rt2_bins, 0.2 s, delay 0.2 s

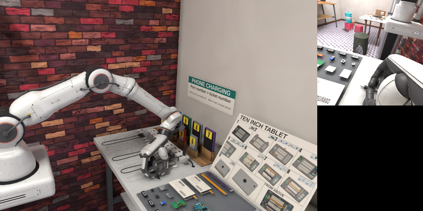R 603 -109 -4, -1 -42 -91, -100 6 -2, 0, tips 25 54 153, 26 79 155, 9 62 100, -14 58 90, -30 56 81. Base. Camera 134 -944 662, 46 83 -32, 88 -48 3

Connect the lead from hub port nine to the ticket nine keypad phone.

0 128 129 137 128 128 128 255 128 129 128 128 128 128 128 128 128 128 128 127 128 129 127 128 128 128
